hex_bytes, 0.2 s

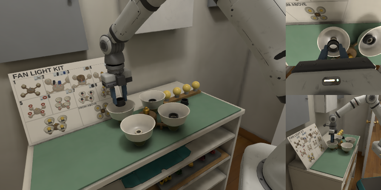R -118 303 603, -1 100 0, 84 1 54, 35. Base. Camera 429, -3 43 90, 100 7 0

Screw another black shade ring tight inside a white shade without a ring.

8057FE80E800800800FFF800800800
